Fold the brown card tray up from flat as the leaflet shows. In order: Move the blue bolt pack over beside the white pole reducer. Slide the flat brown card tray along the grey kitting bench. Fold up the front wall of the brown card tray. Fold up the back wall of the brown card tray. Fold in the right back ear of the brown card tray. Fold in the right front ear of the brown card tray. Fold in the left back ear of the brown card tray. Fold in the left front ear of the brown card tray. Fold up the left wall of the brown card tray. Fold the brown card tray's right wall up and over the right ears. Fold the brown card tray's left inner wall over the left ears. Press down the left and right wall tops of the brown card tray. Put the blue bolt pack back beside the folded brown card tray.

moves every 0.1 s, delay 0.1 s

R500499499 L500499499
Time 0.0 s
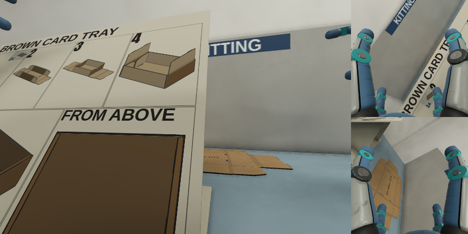C499 R567467309409507540537474589126t500427623i572500623m500572623r428500623e641507236 L436446309571507570570508429126t500573623i573500623m500427623r427500623e364506266 E505499

R500496499 L500496499
R500490499e496500505 L500490498e497491496
R500483499e493496507 L500483498e496483492
R500477498e493489506 L500478498e496477492
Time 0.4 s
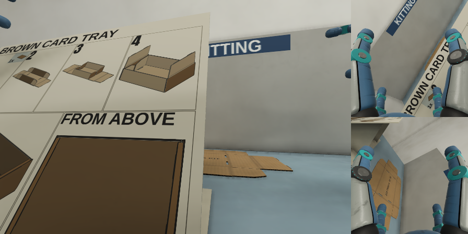C499 R567466309409507540537474589126t500427623i572500623m500572623r428500623e639510238 L436446309571507570569508429126t500573623i573500623m500427623r427500623e363505264 E505499

R500473498e494485506 L500474499e496473494
R500473499e495483506 L500473500e497473495
R500474500e496482505 L499474500e498474496
R500477500e497483503 L500477499e498478496
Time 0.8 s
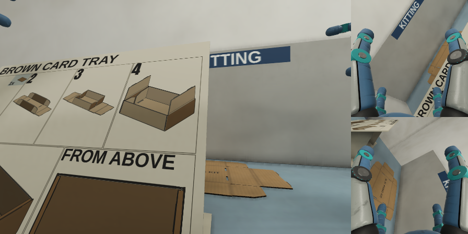C499 R567465309409507540537474589126t500427623i572500623m500572623r428500623e637513240 L436445309571507570569508429126t500573623i573500623m500427623r427500623e362505263 E505499

R500479500e497484502 L500479499e499480496
R500480499e497484501 L500479500e499480496
R500479499e497483501 L500478500e499479496
R500477500e496482502 L500477499e498478496
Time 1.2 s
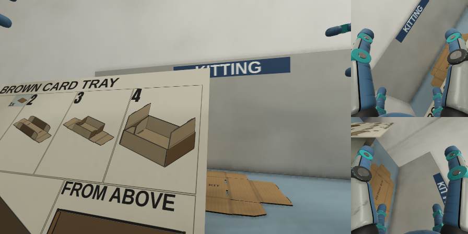C499 R567466309409507540537474589126t500427623i572500623m500572623r428500623e635514242 L436445309571507570569508429126t500573623i573500623m500427623r427500623e362503261 E505499

R500477500e496482503 L500477499e498477496
R500479499e496484502 L500479500e498479495
R500483499e496486500 L500483500e499483494
R500489500e496492500 L500489500e499489495
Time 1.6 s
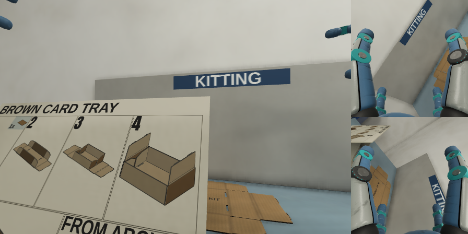C499 R567466309409507540537474589126t500427623i572500623m500572623r428500623e634517243 L436446310571507570569508429126t500573623i573500623m500427623r427500623e361504260 E505499

Re497499501 Le499496497
hold
L500498499
hold
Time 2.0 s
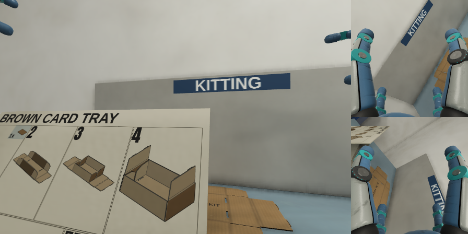C499 R567468309409507540537474589126t500427623i572500623m500572623r428500623e633518243 L436447310571507570569508429126t500573623i573500623m500427623r427500623e361504258 E505499

hold
E495505
E474523
E443550
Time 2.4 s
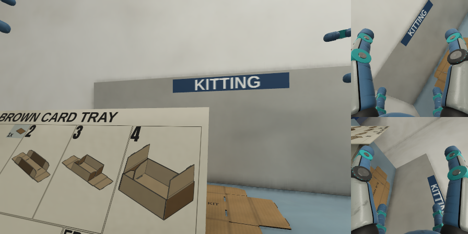C501 R564467311407507537534474590126t500427623i572500623m500572623r428500623e632517247 L433447308569507572572508431126t500573623i573500623m500427623r427500623e360503254 E504501

E411579
E389598
E384602
L500498499 E398590
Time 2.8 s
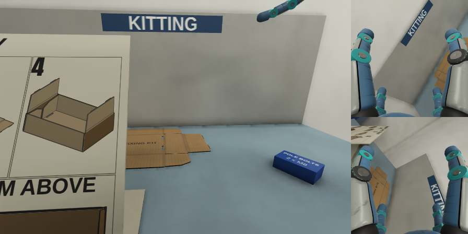C520 R530460328400507502500474597126t500427623i572500623m500572623r428500623e616509292 L409439278539507592592508461126t500573623i573500623m500427623r427500623e359495201 E483519

E428564
hold
hold
hold
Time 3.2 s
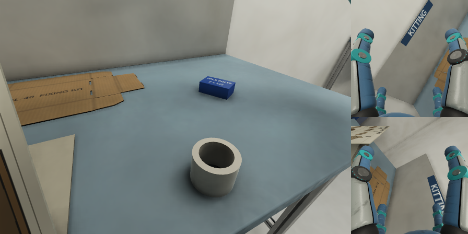C535 R497453333405507471470474592126t500427623i572500623m500572623r428500623e590503326 L397432249509507599599508491126t500573623i573500623m500427623r427500623e373489161 E465535

hold
hold
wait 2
R505509502500504494500t500505500i495500500m500495500r505500500
R510520504500508488500
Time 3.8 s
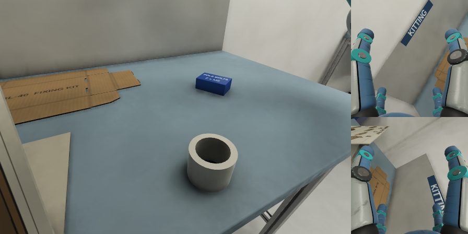C536 R497453334405509471470475592126t500428623i572500623m500572623r428500623e590502326 L397432248508507599599508491126t500573623i573500623m500427623r427500623e374489160 E465535

R513523504500510486500t500504500i496500500m500496500r504500500
R512523504500510485500t500503500i496500500m500496500r504500500
R511523505500510485500t500503500i496500500m500496500r504500500
R511523505499510486500t500503500
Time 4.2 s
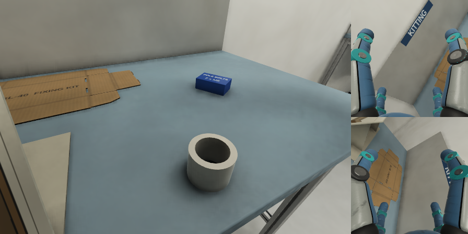C536 R502465336406530486479480596118t500434623i565500624m500565624r435500624e601498323 L397432248508507599599508491126t500573623i573500623m500427623r427500623e374489160 E465535

R511523505498510486500t500501500i501500500m500501500r499500500
R511522504498510486500t500508502i487500502m500487502r513500502
R510522505497510486500t500501500i499500500m500499500r501500500
R510523505497510486500t500507501i488500501m500488501r512500501
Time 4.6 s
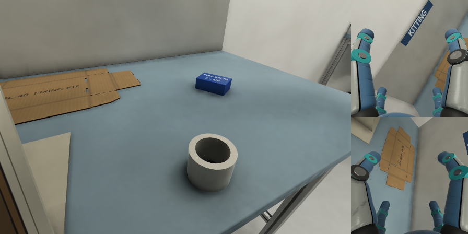C536 R507476339413549499491486599106t500439625i559500625m500559625r441500625e609491320 L397432248508507599599508491126t500573623i573500623m500427623r427500623e374489160 E465535

R511523505497511487500t500497499i504500499m500504499r496500499
R511522505497511487500i505500499m500505499r495500499
R510522505496511487500i507500498m500507498r493500498
R510522505496511487500t500499499
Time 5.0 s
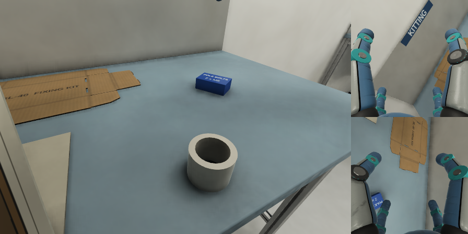C536 R512488342425566509505492600109t500438624i560500624m500560624r440500624e614484318 L397432248508507599599508491126t500573623i573500623m500427623r427500623e374489160 E465535

R510522505495511487500
R510522505495511487500i501500500m500501500r499500500
R510522506495511488500
R510522505495511488500
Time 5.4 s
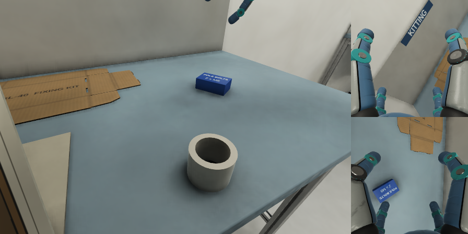C536 R517499344442580515521497598112t500437623i563500623m500563623r437500623e614478318 L397432248508507599599508491126t500573623i573500623m500427623r427500623e374489160 E465535

R511522505495511488500
R510522506494511488500
R510522506494512488500
R510522506494512488500
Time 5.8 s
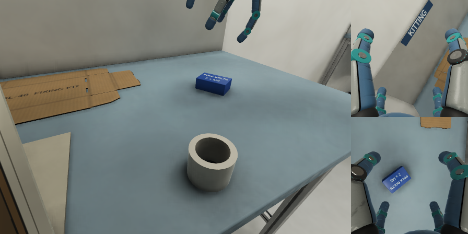C536 R521510347461591516537500593112t500437623i563500623m500563623r437500623e612476320 L397432248508507599599508491126t500573623i573500623m500427623r427500623e374489160 E465535

R510522505493511489500
R509520505494510490500
R506512503496507494500
hold
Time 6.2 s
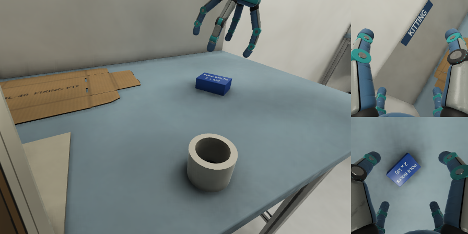C536 R526520349478597512551501586112t500437623i563500623m500563623r437500623e607479324 L397432248508507599599508491126t500573623i573500623m500427623r427500623e374489160 E465535

hold
hold
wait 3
R500497499
hold
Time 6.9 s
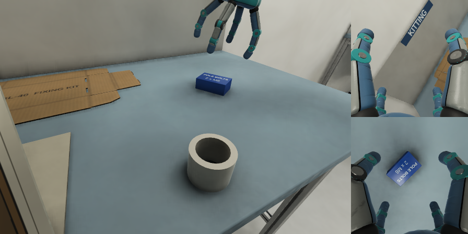C536 R526520349479597512553501585112t500437623i563500623m500563623r437500623e607480324 L397432248508507599599508491126t500573623i573500623m500427623r427500623e374489160 E465535

hold
hold
R499518500498502497500
R498537501496503495500
